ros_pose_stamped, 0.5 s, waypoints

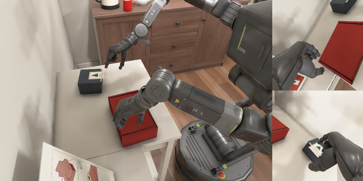R 634 -257 896, 40 21 -89, 85 28 44, 47, tips 15 4 124, 15 90 125, 6 44 74, -10 40 66, -22 39 60. L 639 120 917, -7 3 -100, -86 50 8, 36, tips 15 -22 125, 21 -72 125, 4 -73 125, -12 -73 122, -27 -75 109. Base. Camera 736 518 1444, -20 -71 -68, -96 27 0
right_pose: {position: {x: 0.6344, y: -0.2566, z: 0.8957}, orientation: {x: 0.565, y: 0.792, z: 0.206, w: 0.104}}
right_gripper: {position: 0.0472}
right_thumb: {thumb_x: 0.0154, thumb_y: 0.0044, thumb_z: 0.1244}
right_index: {index_x: 0.0154, index_y: 0.0895, index_z: 0.1254}
right_middle: {middle_x: 0.0064, middle_y: 0.0437, middle_z: 0.0742}
right_ring: {ring_x: -0.0101, ring_y: 0.0404, ring_z: 0.0660}
right_little: {little_x: -0.0216, little_y: 0.0392, little_z: 0.0596}
left_pose: {position: {x: 0.6395, y: 0.1205, z: 0.9174}, orientation: {x: 0.498, y: -0.866, z: -0.031, w: 0.021}}
left_gripper: {position: 0.0358}
left_thumb: {thumb_x: 0.0151, thumb_y: -0.0216, thumb_z: 0.1248}
left_index: {index_x: 0.0212, index_y: -0.0723, index_z: 0.1252}
left_middle: {middle_x: 0.0037, middle_y: -0.0727, middle_z: 0.1251}
left_ring: {ring_x: -0.0120, ring_y: -0.0732, ring_z: 0.1216}
left_little: {little_x: -0.0274, little_y: -0.0753, little_z: 0.1092}
base: {forward: 0.0000, left: 0.0000, turn_left: 0.000}

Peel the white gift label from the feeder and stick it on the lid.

right_pose: {position: {x: 0.6359, y: -0.2720, z: 0.8814}, orientation: {x: 0.605, y: 0.724, z: 0.255, w: 0.209}}
right_gripper: {position: 0.0365}
right_thumb: {thumb_x: 0.0154, thumb_y: 0.0097, thumb_z: 0.1244}
right_index: {index_x: 0.0154, index_y: 0.0829, index_z: 0.1255}
right_middle: {middle_x: 0.0054, middle_y: 0.0437, middle_z: 0.0742}
right_ring: {ring_x: -0.0101, ring_y: 0.0394, ring_z: 0.0660}
right_little: {little_x: -0.0206, little_y: 0.0392, little_z: 0.0596}
left_pose: {position: {x: 0.6394, y: 0.1201, z: 0.9180}, orientation: {x: 0.498, y: -0.866, z: -0.031, w: 0.021}}
left_gripper: {position: 0.0363}
left_thumb: {thumb_x: 0.0152, thumb_y: -0.0213, thumb_z: 0.1248}
left_index: {index_x: 0.0211, index_y: -0.0727, index_z: 0.1253}
left_middle: {middle_x: 0.0037, middle_y: -0.0722, middle_z: 0.1247}
left_ring: {ring_x: -0.0121, ring_y: -0.0738, ring_z: 0.1216}
left_little: {little_x: -0.0276, little_y: -0.0758, little_z: 0.1092}
